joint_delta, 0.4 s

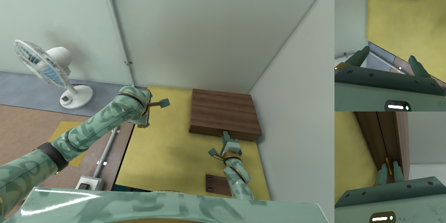R joints -21 -1 2 103 -24 -10 -61, 413 -266 839, 94 -10 -34, 34 -2 94, 18. L joints 34 24 -51 124 61 -127 9, 436 100 996, 53 -5 -85, -84 5 -53, 110. Torso joints 413. Base. Head 3 54. Camera 115 4 1440, 58 3 -81, 5 -100 0

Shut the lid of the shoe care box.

R491499500508499501500507 L500500500500500500500501 B500500500 E501500
